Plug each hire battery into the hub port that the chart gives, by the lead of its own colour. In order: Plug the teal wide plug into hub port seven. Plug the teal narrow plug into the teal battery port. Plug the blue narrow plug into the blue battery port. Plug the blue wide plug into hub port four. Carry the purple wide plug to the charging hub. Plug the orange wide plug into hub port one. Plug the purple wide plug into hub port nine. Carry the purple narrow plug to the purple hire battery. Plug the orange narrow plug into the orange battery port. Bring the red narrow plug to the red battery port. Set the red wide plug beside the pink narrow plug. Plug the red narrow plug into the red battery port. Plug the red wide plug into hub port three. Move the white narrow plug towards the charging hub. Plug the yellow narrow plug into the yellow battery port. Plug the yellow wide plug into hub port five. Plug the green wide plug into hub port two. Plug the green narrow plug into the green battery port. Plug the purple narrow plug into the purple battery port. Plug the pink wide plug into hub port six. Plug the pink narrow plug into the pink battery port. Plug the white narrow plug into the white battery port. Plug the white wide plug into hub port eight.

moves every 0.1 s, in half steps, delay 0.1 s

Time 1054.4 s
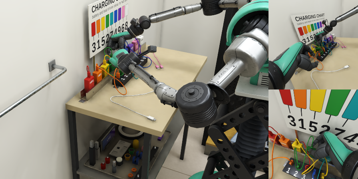C530 R481662607474586456408492539004t516534623i515562625m506545563r490543556l478542551e597600625 L499645542517580558551543426014t515474624i515432625m507457574r490460566l478461559e547615425

Rt499496501i500502500m500500505r500498506l501498505
Rm500498507r500499504l501499503
Rr500500503l501499506
Rm500499504r500500502
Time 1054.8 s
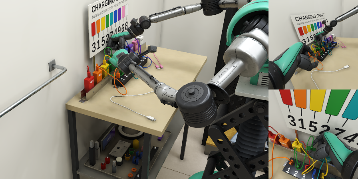C530 R481662607474586456408493539011t515529624i515566625m507544570r490540561l478540555e597600625 L499645542517580558551543426014t515474624i515432625m507457574r490460566l478461559e547615425

Rm500500502r500500502l500499504
R501494502m500500502r500500502l500500502
R503486503r500500502
R505476507r500500502
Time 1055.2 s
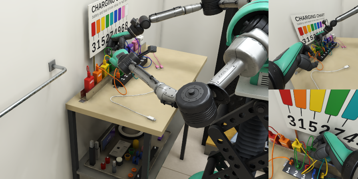C530 R481662607474586456408493539010t515529624i515565625m507543573r490540564l478539559e597600625 L499645542517580558551543426014t515474624i515432625m507457574r490460566l478461559e547615425

R508466509r500500502
R515452513
R519442518
R525434517
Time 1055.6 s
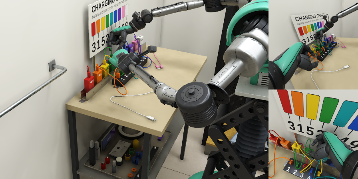C530 R484654610474586456408492539010t515529624i515565625m507543574r490540566l478539559e600596628 L499645542517580558551543426014t515474624i515432625m507457574r490460566l478461559e547615425

R533434516500498500500
R550450504501496502500e551472532
R568474492499494503500e567478534
R585496480500492504500
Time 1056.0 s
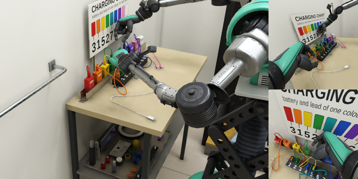C530 R492642612474586456408491538010t515529624i515565625m507543574r490540566l478539559e609591634 L499645542517580558551543426014t515474624i515432625m507457574r490460566l478461559e547615425

R595510474501490506500
R600518469501488506500
R600518469501488506500
R597518468501488506500
